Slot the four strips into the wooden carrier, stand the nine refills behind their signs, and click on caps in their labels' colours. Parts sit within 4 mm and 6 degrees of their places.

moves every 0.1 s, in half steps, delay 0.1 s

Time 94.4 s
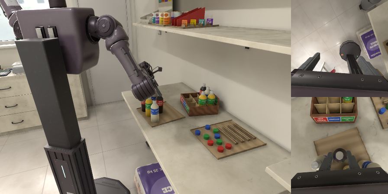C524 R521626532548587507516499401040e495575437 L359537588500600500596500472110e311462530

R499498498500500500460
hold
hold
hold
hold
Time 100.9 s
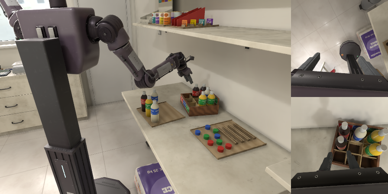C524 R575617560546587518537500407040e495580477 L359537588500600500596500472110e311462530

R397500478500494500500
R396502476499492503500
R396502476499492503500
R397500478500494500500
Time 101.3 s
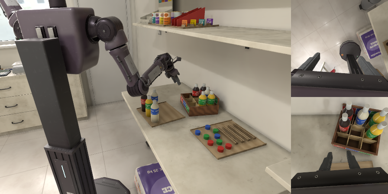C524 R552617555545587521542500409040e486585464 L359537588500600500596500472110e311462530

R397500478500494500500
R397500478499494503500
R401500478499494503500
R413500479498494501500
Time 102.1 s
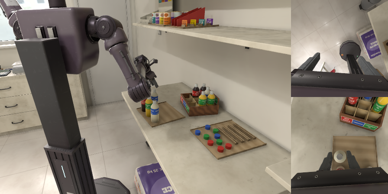C524 R513617548543587524549500413040e491580445 L359537588500600500596500472110e311462530

hold
hold
hold
hold
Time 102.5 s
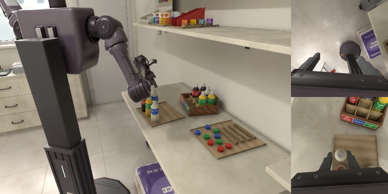C524 R513617548542588524549500413040e490581445 L359537588500600500596500472110e311462530

R501500497
R503500496
hold
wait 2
R499522498
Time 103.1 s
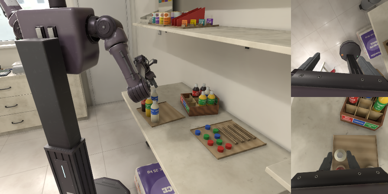C524 R513617548542588524549500413040e490581445 L359537588500600500596500472110e311462530

R499544498
R499542498
R501528497
hold
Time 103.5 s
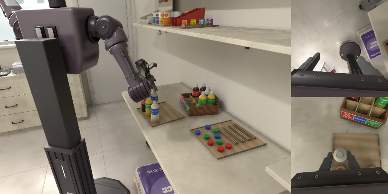C524 R513624548542588524549500413040e491580444 L359537588500600500596500472110e311462530

R499502498
hold
R499500498500500500460
hold
hold
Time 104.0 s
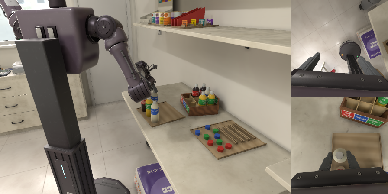C524 R513626548542588524549500413040e491580444 L359537588500600500596500472110e311462530

hold
hold
hold
hold
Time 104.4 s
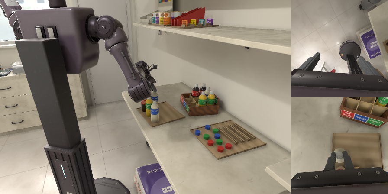C524 R513626548542588524549500413021e490580444 L359537588500600500596500472110e311462530

hold
R507480497
R521464497
R542458500500502500500
R563460497500504500500
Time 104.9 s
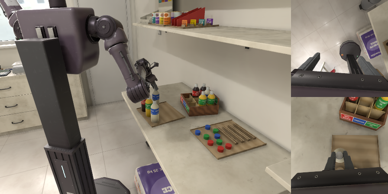C524 R517621547542588523549500413021e489581444 L359537588500600500596500472110e311462530

R582464496502506499500
R593470496501508497500
R598470496499506498500
R598470498500506500500
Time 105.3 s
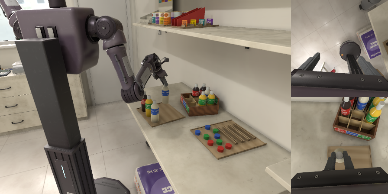C524 R535614547543588521545499411021e482585450 L359537588500600500596500472110e311462530

R598472498502506499500
R598472496502506499500
R599476495500506500500 L498498496
R600484497499508498500
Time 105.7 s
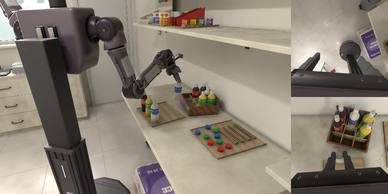C524 R557609547544588520541500409021e482587463 L359537588500600500596500472110e311462530

R600492497501508497500
R600496497502506499500
R595498495502506499500
R584498496499506498500e557466526
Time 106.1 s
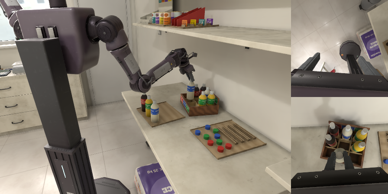C524 R580609546544588518536500407021e490583474 L360537588500600500596500472110e311462530

R563498497499504498500
R540496496
R516496497
R503494496
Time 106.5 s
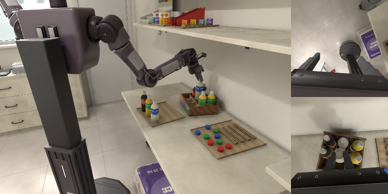C524 R593609546545588516534500406021e499577479 L360537588500600500596500472110e311462530

hold
hold
R497496499
hold
R496496500
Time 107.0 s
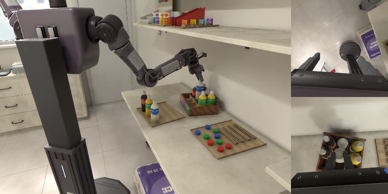C524 R593609546545588516534500406021e500577479 L360537588500600500596500472110e311462530

hold
hold
hold
R495504498
R492516497
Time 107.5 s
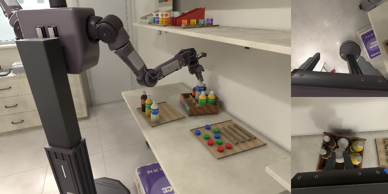C524 R592609546545588516534500406021e500577479 L360537588500600500596500472110e311462530

R494532496
R496544497
R496550497
R496546497
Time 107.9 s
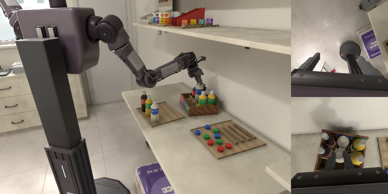C524 R592618546545588516534500406021e498578477 L360537588500600500596500472110e311462530

R496534497
R497520499
R497508499
hold
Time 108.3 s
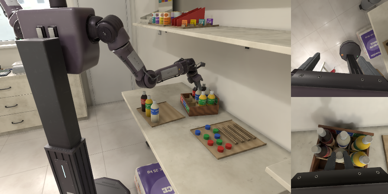C524 R592625546545588516534500406021e498578477 L360537588500600500596500472110e311462530

hold
hold
R499498498500500500515
hold
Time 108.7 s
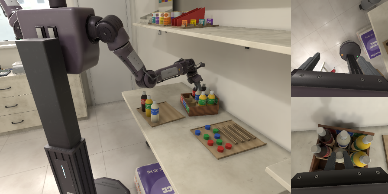C524 R592625546546587516534500406021e498578477 L360537588500600500596500472110e311462530

hold
hold
R496498497
R496498497
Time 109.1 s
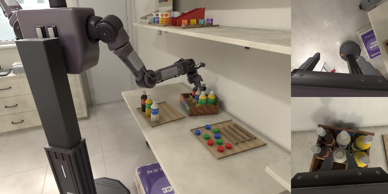C524 R592626546546588516534500406036e498578477 L360537588500600500596500472110e311462530

R496494497
R494478496500502500500
R488462494500504500500
R475460485500506500500
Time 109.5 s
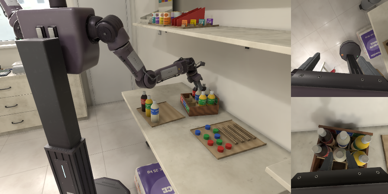C524 R591623545546588516533500406036e498579477 L360537588500600500596500472110e311462530

R458468476501510502504
R435482462500516504500
R418492453497520504500
R407498449499522503500
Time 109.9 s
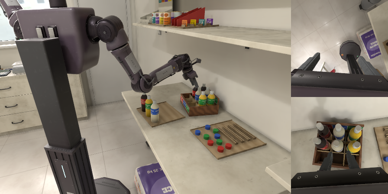C524 R580617539546588511524500403040e493582471 L360537588500600500596500472110e311462530

R404500448500524504500
R404502448498524505500
R406502447498524505500
R406502447500524504500
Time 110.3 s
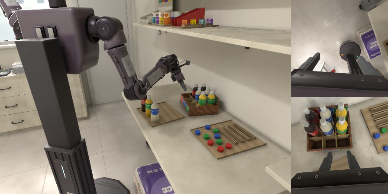C524 R559617528544590503506500400040e485585456 L359537588500600500596500472110e311462530

R406500447500524504500
R406500447500524504500
R404502448500524504500
R404502448500524504500e504472438
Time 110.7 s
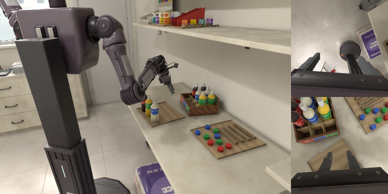C524 R536617516541591495486501401040e483580435 L359537588500600500596500472110e311462530

R406502447501524506500e507468444
R412500449501522506500e514464451
R419500454500520504500e519466460
R439502465499516503500e516474473
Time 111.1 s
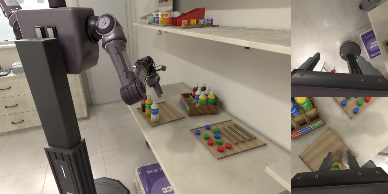C524 R518617507537592490471501404040e484574425 L359537588500600500596500472110e311462530

R460502477499510503500
R481500489
R494500496500502500500
hold
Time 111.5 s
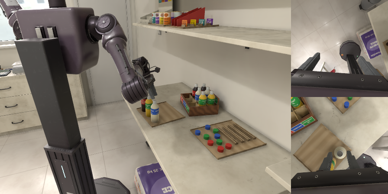C524 R511617503535593487465500406040e487569421 L359537588500600500596500472110e311462530

hold
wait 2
R501500497
R503500496
hold
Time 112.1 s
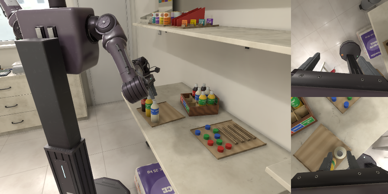C524 R511617503535593487465500406040e487569421 L359537588500600500596500472110e311462530

hold
hold
R500522496
R500544496
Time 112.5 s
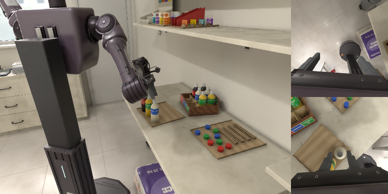C524 R511619502535593487465500406040e486569420 L359537588500600500596500472110e311462530

R499542498
R500528500
R500514500
R499504498
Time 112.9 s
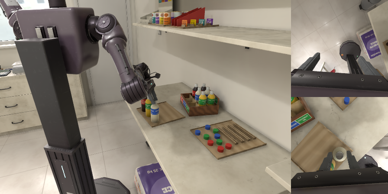C524 R511626502535593487465500406040e486570421 L359537588500600500596500472110e311462530

hold
R499498498500500500460
hold
hold
hold
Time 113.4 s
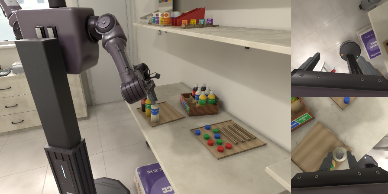C524 R511626503535593487465500406036e486570421 L359537588500600500596500472110e311462530

hold
hold
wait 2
R508482498
R521466503500498500500
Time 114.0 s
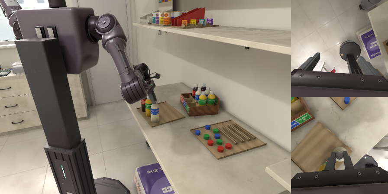C524 R511626503535593487465500406021e486570421 L359537588500600500596500472110e311462530

R541462512500496500500
R558464519500494500500
R575468527502492499500
R587472534502490499500
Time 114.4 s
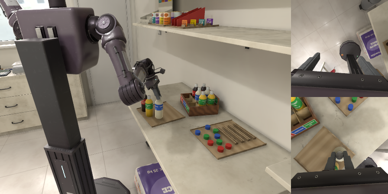C524 R520619505535593487467499405021e483574425 L359537588500600500596500472110e311462530

R590474539500490500500
R589474542500490500500
R586474546501490497500
R583474549501490497500
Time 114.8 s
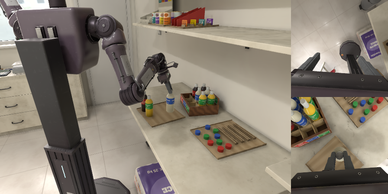C524 R539614514535593490474499403021e482582440 L359537588500600500596500472110e311462530

R580474553502490499500
R578478556502490499500
R577484559501490497500
R574490562499490498500
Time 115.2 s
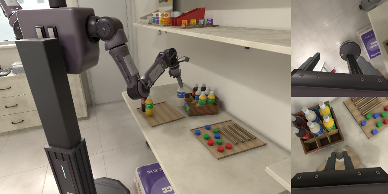C524 R558609526536593493482500402021e489584458 L359537588500600500596500472110e311462530

R568494563500492500500
R561498558502492499500
R543500544
R524500528501496497500
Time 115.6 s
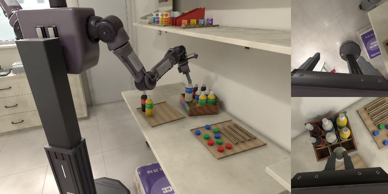C524 R574609540536593495488500401021e498579474 L360537588500600500596500472110e311462530

R510498513
hold
hold
hold
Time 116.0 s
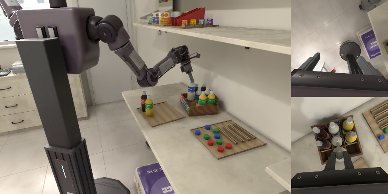C524 R578609544537593496490500400021e500577478 L360537588500600500596500472110e310462530

hold
hold
R496496500
hold
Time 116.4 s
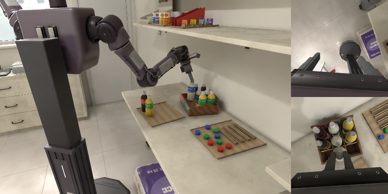C524 R577609544537593496490500400021e500577478 L360537588500600500596500472110e311462530

hold
hold
R495506498
R493518499
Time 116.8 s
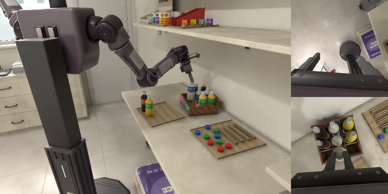C524 R577609544537593496490500400021e500577478 L360537588500600500596500472110e311462530

R495534498
R496546497
R497550499
R497546499
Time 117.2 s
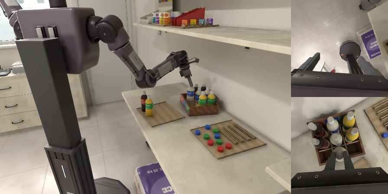C524 R577618544537593496490500401021e498578477 L360537588500600500596500472110e311462530

R496534497
R496522497
hold
R497498499
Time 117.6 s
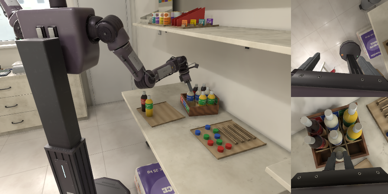C524 R577626544537593496490500400021e497579477 L360537588500600500596500472110e311462530

R499498498
hold
R499498498500500500515
hold
hold
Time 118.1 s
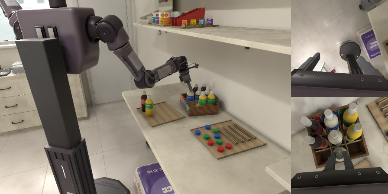C524 R577626544537593496490500400021e497579478 L359537588500600500596500472110e311462530

hold
hold
hold
hold
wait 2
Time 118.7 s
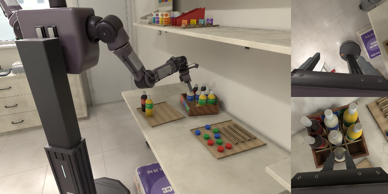C524 R577626544537593496490500400035e497579478 L359537588500600500596500472110e311462530

hold
R496496497
R494480496
R488462494
R475460490500498500500
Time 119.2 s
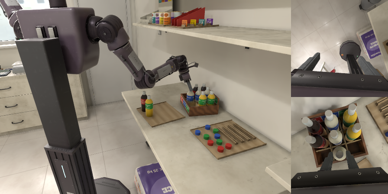C524 R576623544537593496490500400036e497579477 L360537588500600500596500472110e311462530

R457468483501496502504
R432480477501496502500
R411492471500494500500
R402498467499494498500
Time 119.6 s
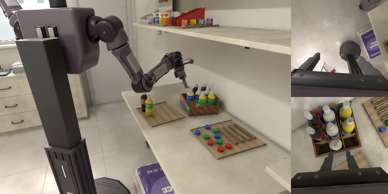C524 R562617539537593498494500400040e491583467 L359537588500600500596500472110e311462530

R401500465500494500500
R400500467500494500500
R400500467500494500500
R400500467498492501500
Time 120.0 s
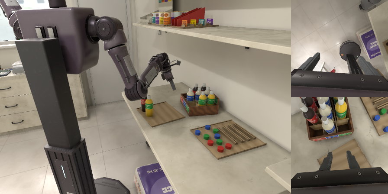C524 R542617533538592500498501400040e486585455 L359537588500600500596500472110e311462530

R400500467498492501500
R402502467501494502500e498482439
R404502466501494502500e505478445
R408500469498494501500e521472455
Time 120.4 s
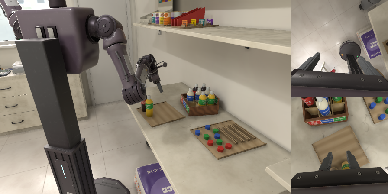C524 R521617527538593502504501400040e484581439 L359537588500600500596500472110e311462530

R416500471498494501500
R437500479
R459500484500498500500
R480500492
